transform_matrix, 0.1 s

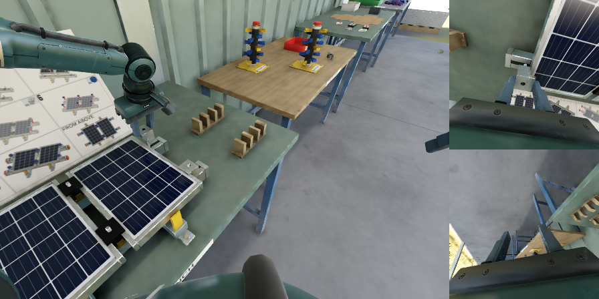R 439 -351 261, 51 0 -86, -2 100 -1, 60. L 549 313 147, 15 26 -95, -87 49 0, 35. Base. Head 8 43. Camera 111 12 507, 72 11 -68, 15 -99 0
right matrix: -0.860 -0.018 0.511 0.439 -0.023 1.000 -0.003 -0.351 -0.510 -0.014 -0.860 0.261; gripper: 0.060
left matrix: -0.471 -0.870 0.148 0.549 -0.828 0.494 0.265 0.313 -0.303 0.002 -0.953 0.147; gripper: 0.035
base: 0.000 0.000 0.000
head: 0.148 0.750

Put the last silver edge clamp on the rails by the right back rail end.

left matrix: -0.471 -0.870 0.149 0.549 -0.828 0.494 0.265 0.313 -0.303 0.002 -0.953 0.141; gripper: 0.000
